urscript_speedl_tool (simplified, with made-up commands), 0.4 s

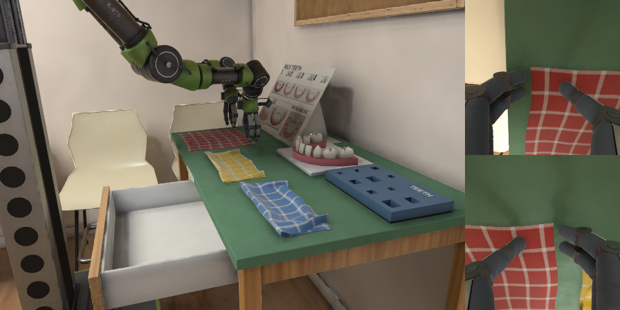R 54 335 1299, 1 100 -1, 30 -2 -95, 40, tips 0 -29 146, 12 28 146, -12 28 147. L -16 335 1533, -1 100 1, 30 1 -95, 40, tips 0 29 146, 12 -28 147, -12 -28 147. Base. Camera 1147, -1 30 95, 100 4 0

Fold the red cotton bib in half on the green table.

right: speedl(in_tool([0.002, 0.000, 0.013, 0.00, 0.00, 0.00]), a=5)
right: rq_move(174)
right: set_thumb([0.000, 0.000, 0.000])
right: set_index([0.000, 0.000, 0.000])
right: set_middle([0.000, 0.000, 0.000])
left: speedl(in_tool([0.002, -0.001, 0.012, 0.00, 0.00, 0.00]), a=5)
left: rq_move(174)
left: set_thumb([0.000, 0.000, 0.000])
left: set_index([0.000, 0.000, 0.000])
left: set_middle([0.000, 0.000, 0.000])
set_base([0.000, 0.000, 0.000])
